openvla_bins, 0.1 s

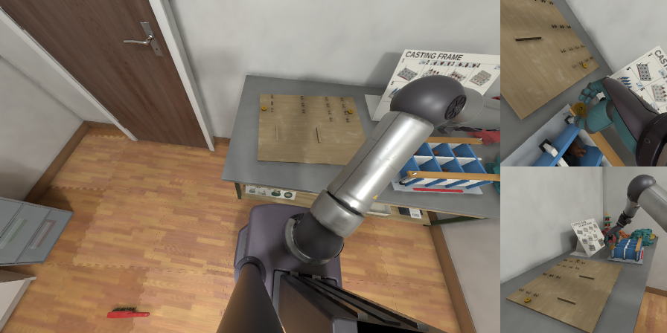R 617 -130 677, 1 46 89, -34 -84 43, 34, tips 15 22 124, 24 71 125, 6 71 125, -10 40 66, -22 39 59. Base. Camera 671, 0 -44 -90

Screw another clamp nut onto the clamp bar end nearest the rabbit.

129 128 129 128 113 97 55 128 126 128 128 128 128 128 128 128 128 128 128 128 128 128 128 128 128
